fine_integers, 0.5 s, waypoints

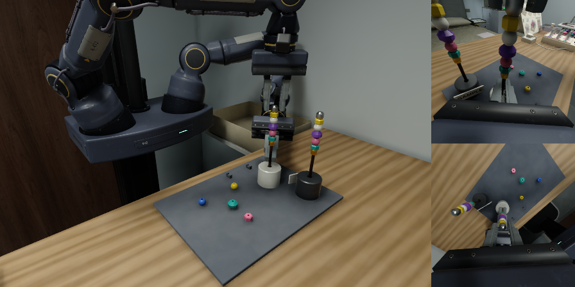R 512 107 1002, -1 0 -100, -70 -72 1, 24. L 514 106 870, 56 -71 -42, -79 -62 0, 6. Base. Camera 875 -366 1189, -70 57 -44, 64 77 -2
51161,10656,100196,29096,-11797,-144,2410,51353,10618,86958,20769,-10141,13284,575,0,0,0

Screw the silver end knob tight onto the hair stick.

51198,10656,100168,31017,5042,-95,2410,51359,10620,86957,20769,-10155,13309,3,6,0,0
